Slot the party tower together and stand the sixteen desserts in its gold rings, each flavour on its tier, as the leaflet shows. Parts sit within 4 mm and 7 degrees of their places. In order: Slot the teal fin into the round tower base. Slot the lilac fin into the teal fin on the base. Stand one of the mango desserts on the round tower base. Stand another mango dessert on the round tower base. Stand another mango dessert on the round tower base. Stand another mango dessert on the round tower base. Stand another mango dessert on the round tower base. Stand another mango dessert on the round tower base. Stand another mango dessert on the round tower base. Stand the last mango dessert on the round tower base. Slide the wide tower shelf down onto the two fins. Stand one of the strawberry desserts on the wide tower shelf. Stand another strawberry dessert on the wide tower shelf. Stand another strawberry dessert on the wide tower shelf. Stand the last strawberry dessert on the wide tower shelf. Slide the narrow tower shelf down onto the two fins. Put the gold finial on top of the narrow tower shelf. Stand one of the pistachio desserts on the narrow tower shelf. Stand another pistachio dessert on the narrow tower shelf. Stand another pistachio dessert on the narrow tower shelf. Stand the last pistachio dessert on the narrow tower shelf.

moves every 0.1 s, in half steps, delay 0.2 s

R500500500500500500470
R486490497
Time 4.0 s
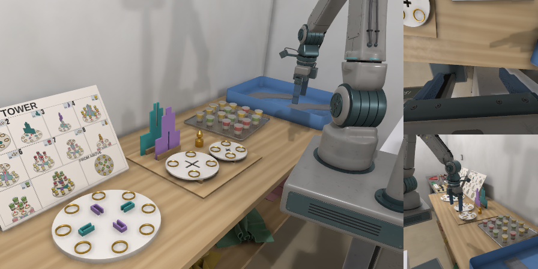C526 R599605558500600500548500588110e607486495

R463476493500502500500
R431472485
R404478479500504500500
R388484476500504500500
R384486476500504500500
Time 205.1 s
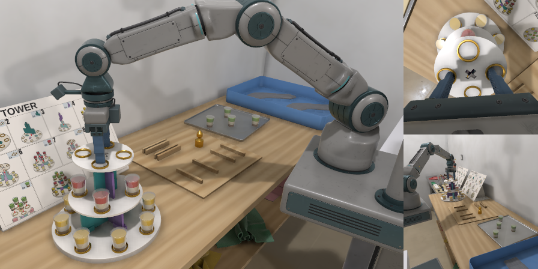C526 R448606436502600500492500600069e531524447

R502512502
R500512502
hold
R500504500
hold
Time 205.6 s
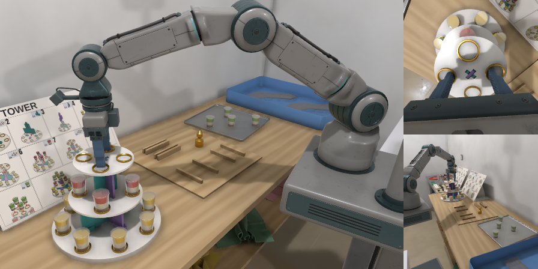C526 R448609436505600500492500600069e529527447

hold
R500512500
R502524500
R502528500
R500520500
R500510500
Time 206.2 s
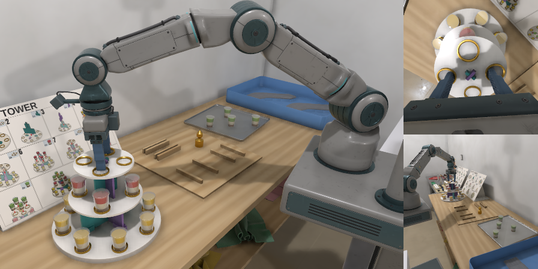C526 R448612436505600500492500600069e528528447

hold
hold
R500504500502500500510
hold
R500504500
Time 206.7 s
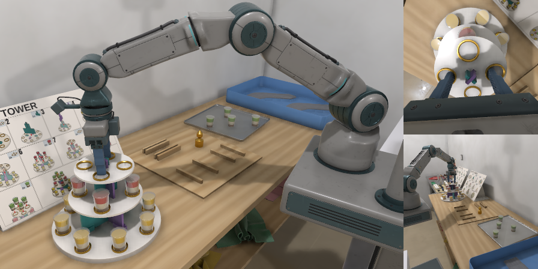C526 R448614436505600500492500600069e528529447

hold
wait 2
R502474504e508490495
R507446516
R525438546500502500500
R544460579500504500500
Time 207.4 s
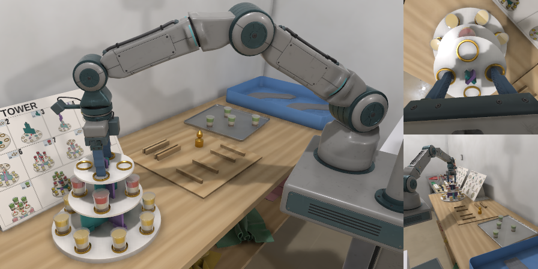C526 R448613436505600501492500600079e528529447

R553490603500506500500
R554510607500506500473
R556520606500506500500
R556520606500504502500
R558520606500504502500
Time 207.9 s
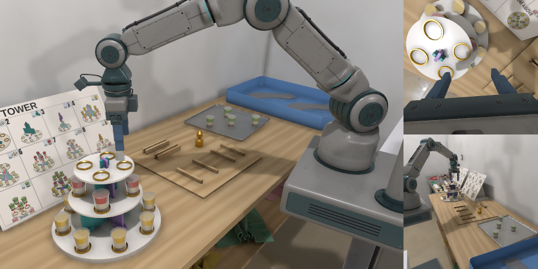C526 R457606455505600500495500600076e536515455

R558522606500504502500
R558524606500506500500
R556522606500506500500e517484539
R556520606500506500500
R555522604500504502500
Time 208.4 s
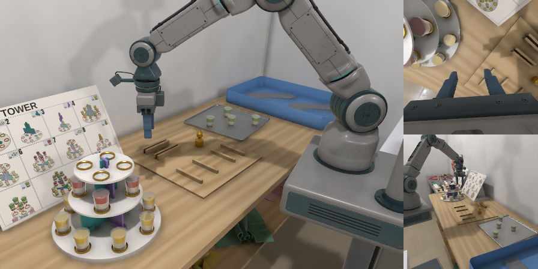C526 R471611481503600500499500600052e543507467

R558522606500504502500
R558522606500504502500
R556522606500506500500
R555522604500506500500
R555522604500506500500
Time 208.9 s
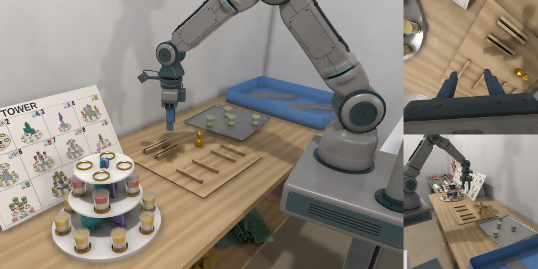C526 R485617508502600500504500600052e547505478

R557522604500504502500
R555528604502504502500
R555534602502504502500
R551550597500506500500
R546560585
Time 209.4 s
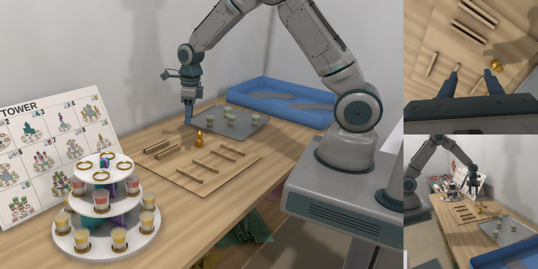C526 R499623534501600500508500600052e550506493

R532568558500504500500
R518560531e484534529
R505538510502500502500
hold
R500500500
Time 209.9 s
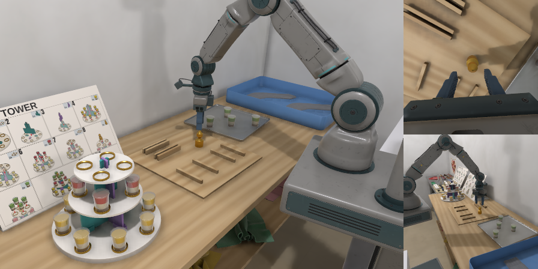C526 R508637552500600499512501599052e548515506

hold
hold
R498518502
R498538502
R498558502
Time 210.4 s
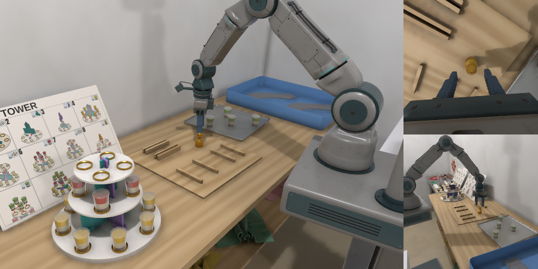C526 R508639552500600500511500599052e548516507

R500562502
R502556500
R502542500
R500522500500500500500
R500508500
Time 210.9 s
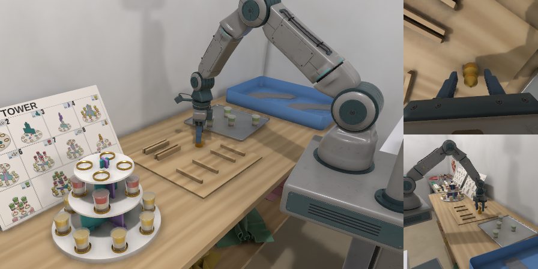C526 R508651552500600500511500599052e543524511

hold
R500500500500500500476
hold
hold
hold
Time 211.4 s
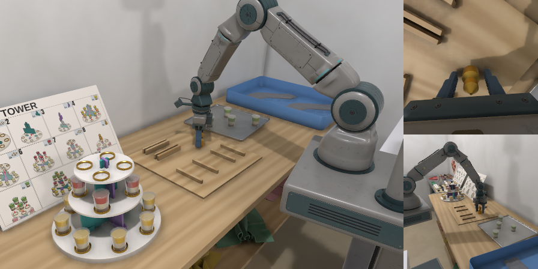C526 R508654552500600500511500599039e543526512

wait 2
R493476486500500500490
R484452471
R468440440
R456448417
R447452401
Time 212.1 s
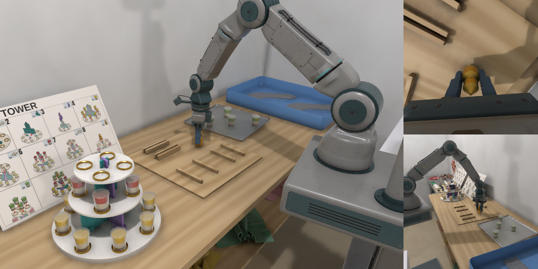C526 R506650550500600500511500599032e543523509

R447454399
R449454399
R449454401
R447454401e497478426
R447454401
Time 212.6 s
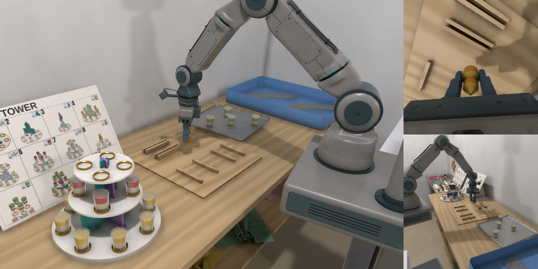C526 R495637527500600500511500599032e542514492

R447454399
R447454399
R447454399
R447456399
R447454401
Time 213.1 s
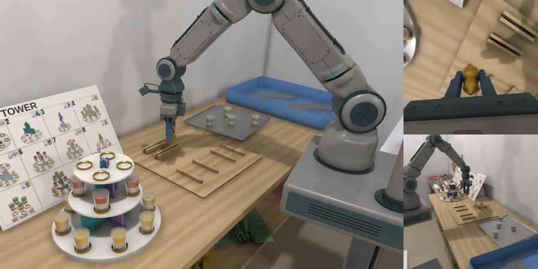C526 R482626502500600500511500599032e542509475

R447454401
R447454401500500502500
R449456399
R449456399
R447454401
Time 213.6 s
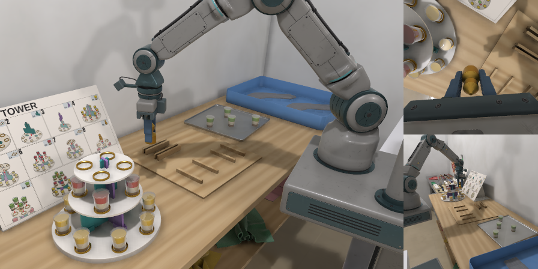C526 R469615477500600500511500599032e541509462

R447454401
R449456399e481530453
R449462397e477538452
R449472401
R459500425
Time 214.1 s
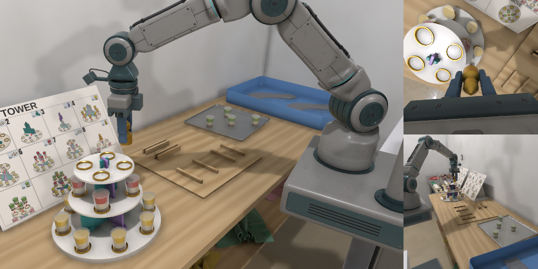C526 R456603452500600500511500599032e538514451

R475522454
R489526481
hold
R500500500
R502498500
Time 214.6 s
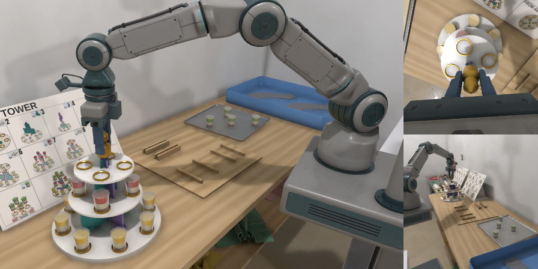C526 R448603436500600500511500599032e532523444

hold
R500502500
R500508500
R500514500
R502516500
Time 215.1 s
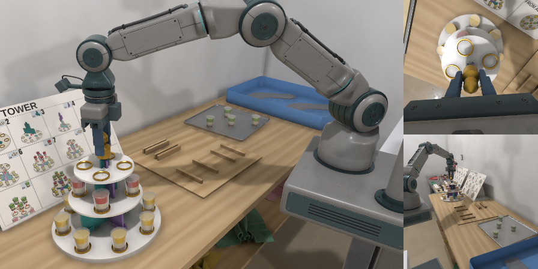C526 R448604436500600500511500599032e532523444

R502510500
hold
R500500500
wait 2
R500508502
R500518502
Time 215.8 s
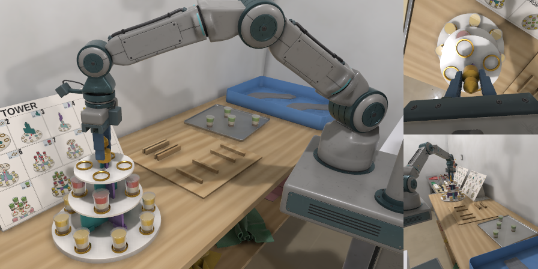C526 R448606436500600500511500599032e532524444

R500524500
R500520500
R500512500
hold
hold
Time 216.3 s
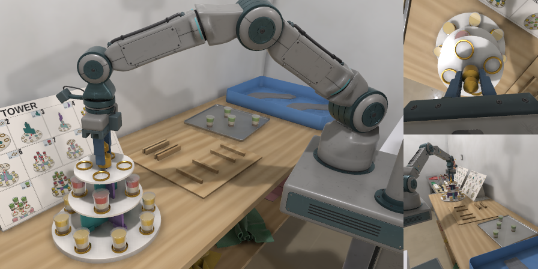C526 R448610436500600500511500599032e531525444

hold
R500500500500500500512
hold
hold
hold
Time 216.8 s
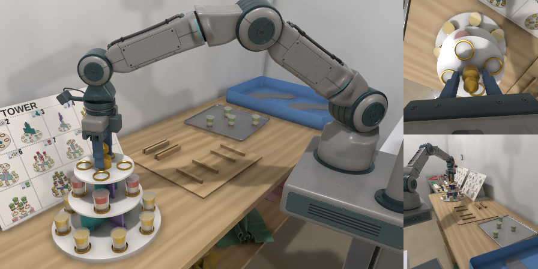C526 R448611436500600500511500599044e531525444

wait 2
R502468500
R502436502
R502400502
R506390506
R517384515
R534394528500500500510
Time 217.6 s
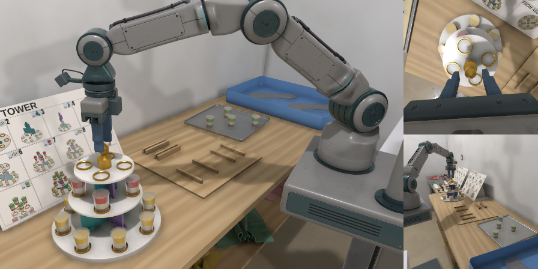C526 R448597436500600500511500599044e533522444

R554438552
R569488573
R571526591
R561534600
R553540605e528472532
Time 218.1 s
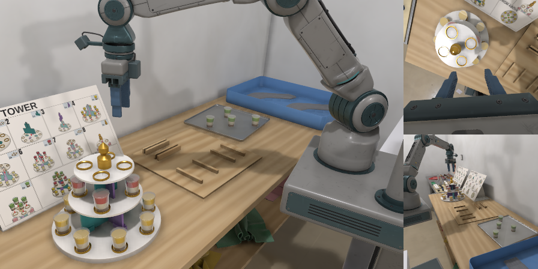C526 R459582447499600500511500599054e544508450

R548540607
R548540607500500498500
R546538609
R546540609
R544538609
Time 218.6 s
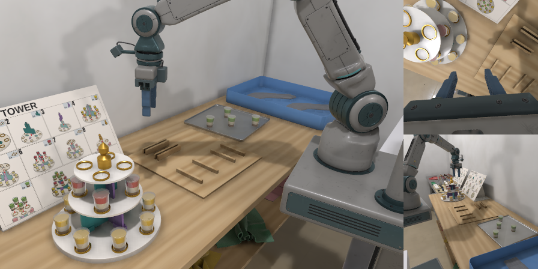C526 R472592473500600500511500599054e552500459

R544538609
R542540609
R542540609
R542540609
R542538611
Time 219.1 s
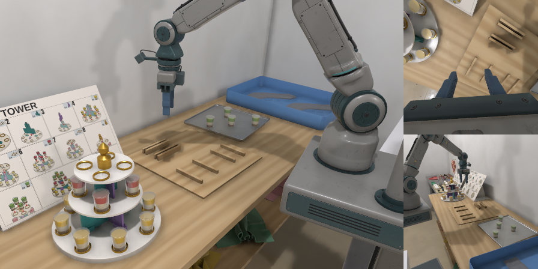C526 R483602501500600499511501599054e553499470

R542540609e487518547
R542540609
R540540609
R540538611
R542538611
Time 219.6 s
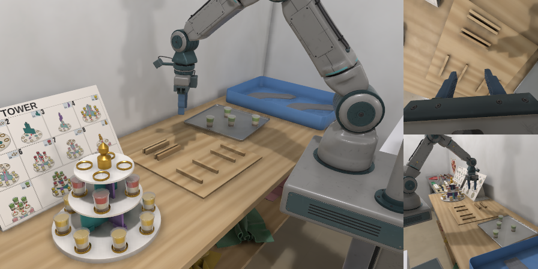C526 R493612528500600500511500599054e551503483

R540538609
R542540607
R540540609
R540540609
R540540609
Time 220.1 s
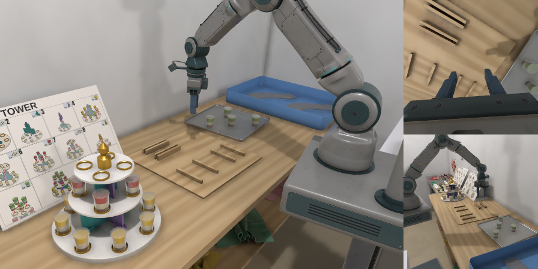C526 R502621556500600500511501599054e549511500

R542540609
R542538609e503558570
R542540609e505564568
R540542608e511570569
R539544604e517574571
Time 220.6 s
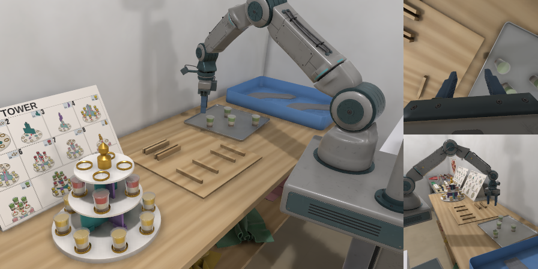C526 R512631583500600499511501599054e550523518

R530544582e514568557
R520542553e509554541
R508528524e506530522
R503510508
hold
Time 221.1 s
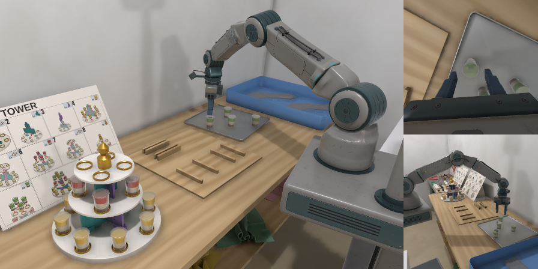C526 R520642604500600499511501599054e553540534

R500500498500500498500
R500500500
hold
hold
R500502494502500502500
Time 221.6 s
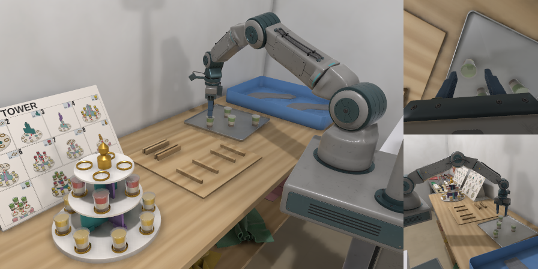C526 R520643604500600500511500599054e553542535

R499508490
R499520492
R500532498
R500538500
R500532500
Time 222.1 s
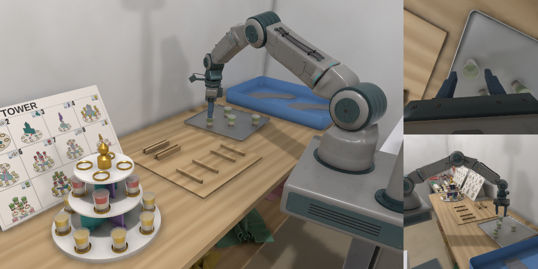C526 R520645603500600501511499599054e553541534

R500518500
R500506500
hold
R502500500500500500482
hold
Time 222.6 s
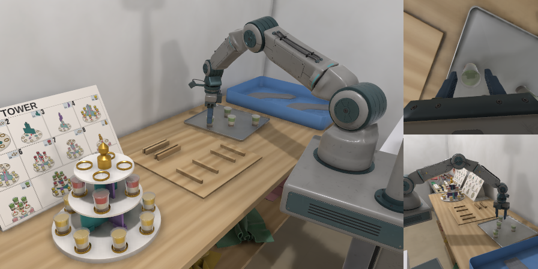C526 R520650603500600500511500599054e552545535

hold
R500500500
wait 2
R498472496500500500495
R495444486
R483430457500500500495
R473442424500500500504
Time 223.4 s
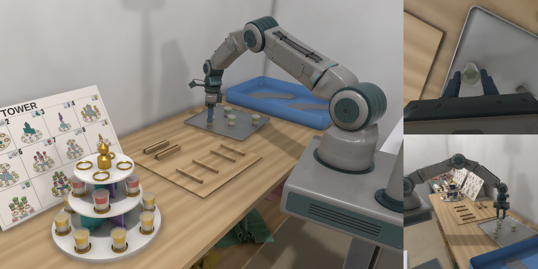C526 R520649603500600500511500599038e552544535

R461456402
R461464394
R460470392
R460470392
R460472392e483454429
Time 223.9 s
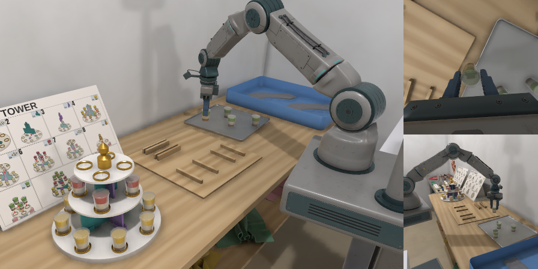C526 R513636585500600501511499599037e550527522

R460472392e485458427
R460472392
R461470394
R461470394
R458472393
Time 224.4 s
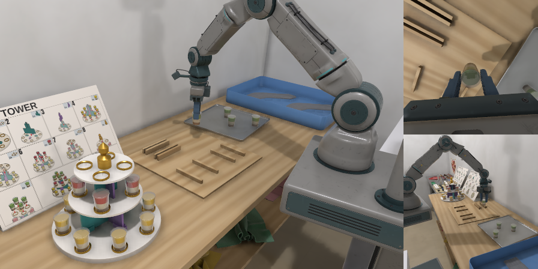C526 R503629557500600501511499599037e546515504

R458472393
R458472393
R460472392
R460472392
R460470392
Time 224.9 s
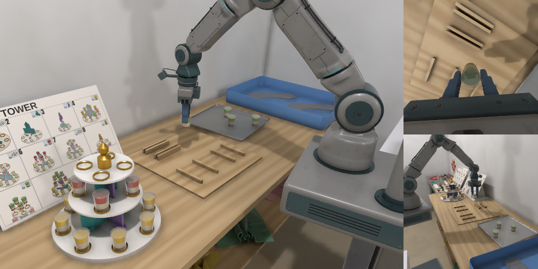C526 R494622531500600501511499599037e546508487

R460472392e502488438
R458472393e502490440
R458472393e502494444
R461470394e502494448
R460472392
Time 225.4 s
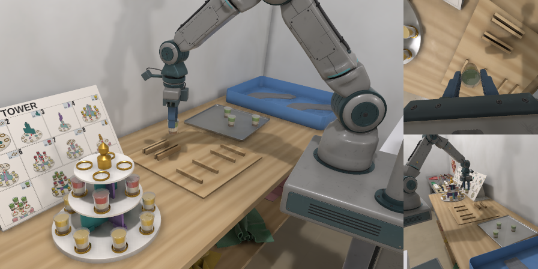C526 R484615504500600500511500599037e547504472

R460472392
R460474392
R460472392
R458472393
R460472392
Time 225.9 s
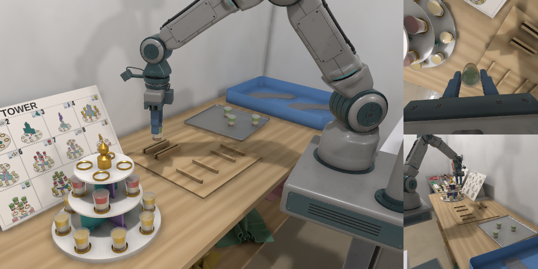C526 R474608477501600500511499599037e547504460

R460472392
R460472392
R463478396
R470494416
R480510441
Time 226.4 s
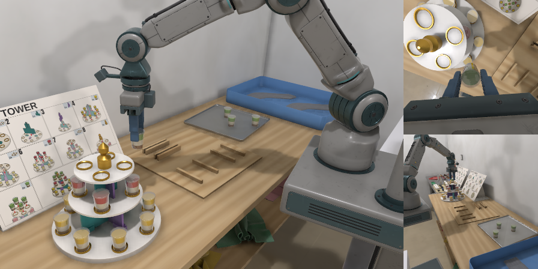C526 R464601450501600500511499599037e545507449

R488512471
R495504488498500502500
hold
hold
hold
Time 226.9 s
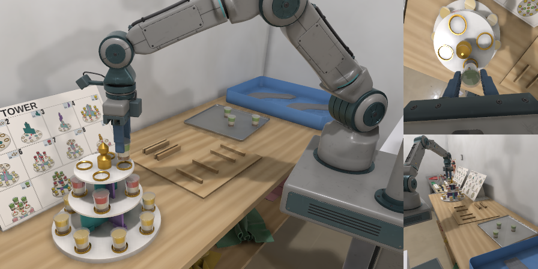C526 R460601437500600500511500599037e541512444

hold
R502512502e497506490
R502524502e495510490
R502530500
R500526500
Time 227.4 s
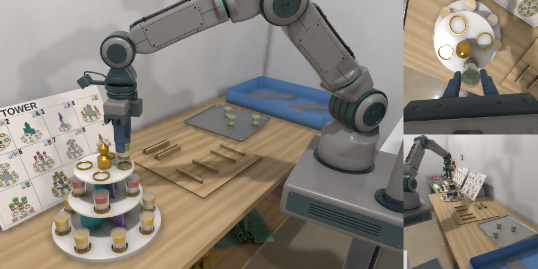C526 R460601437500600500511500599037e542512443

R500516500
hold
hold
hold
R500500502500500500511
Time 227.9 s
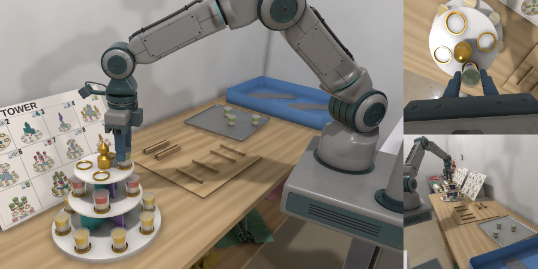C526 R460607437500600500511500599037e541514442

hold
hold
hold
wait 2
R502470500
R505440508
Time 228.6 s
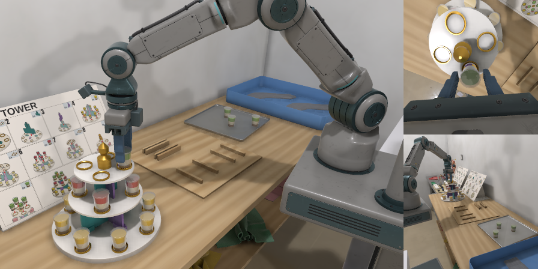C526 R460607437500600500511500599048e540514442

R519430537500506500500
R535450572500512500500
R547484597500516500500
R551510603500516500506
R553526605500516498500
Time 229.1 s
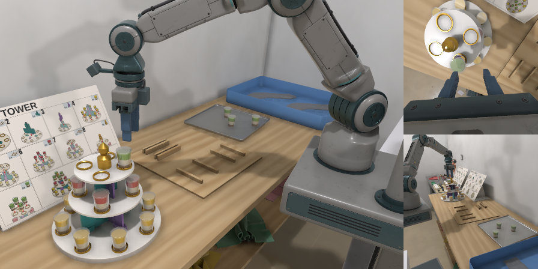C526 R464595446500600500516500599048e546507446

R553528605500516498500
R554528607500516500500
R554528607500516500500
R554528607500516500500e508490532
R551528605500516500500e506492532
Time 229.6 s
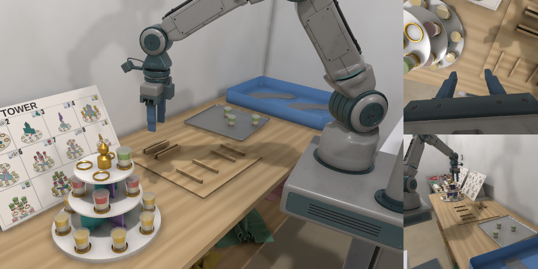C526 R477602472500600500530500595054e552500456

R551528605502516500500
R553528605502516500500
R554528607500516498500
R553528605500516500500
R553530605500516500500
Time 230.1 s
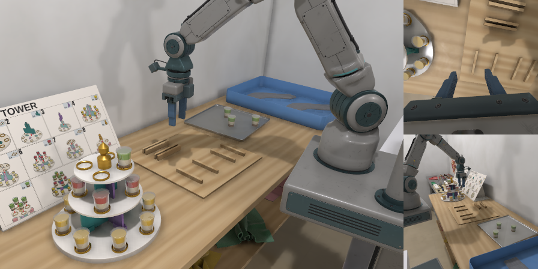C526 R490609498500600500543500590054e554498465

R553528605500516500500
R554528607500516500500
R554528607502516500500
R553528605502516500500
R551528603500516500500e488524553
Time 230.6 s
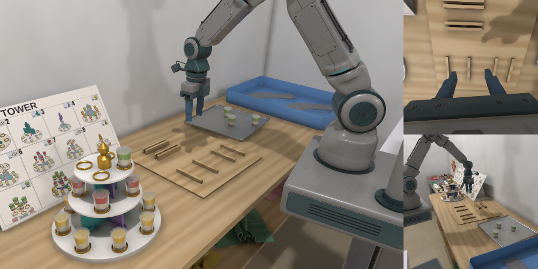C526 R503616525500600500555501584054e553500478

R553528605500516500500e488526557
R553528605500516500500
R553528605500516500500
R553530605500516500500
R551530605502516500500
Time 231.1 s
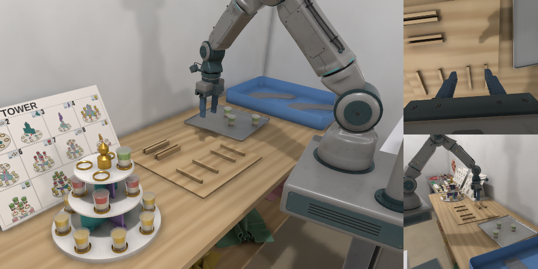C526 R516623551500600500566500575054e551506493

R553528605502516500500
R553528605502516500500
R553528605500516500500
R551528603500516500500
R553528603500516500500
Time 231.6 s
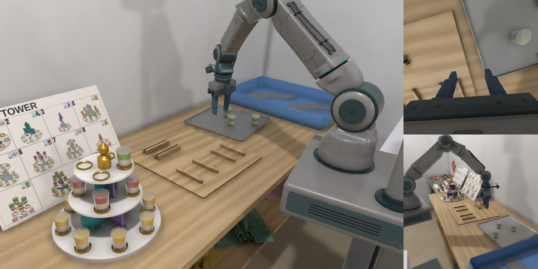C526 R529630577500600500576500565054e551515511

R553530603502516500500
R551532599502514500500e515566565
R539538577502512500500
R526538552500508500500
R512526525
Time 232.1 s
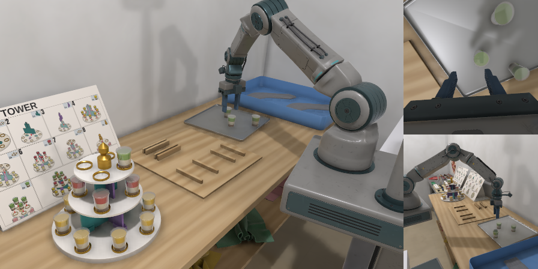C526 R542638603500600500584500554054e555530529

hold
hold
hold
hold
R500518500502502500500
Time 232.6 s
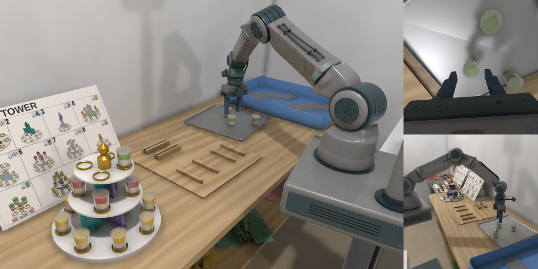C526 R544642608500600500585500552054e557537535

R500534500
R500544498
R500536502
R500522500
R500508500
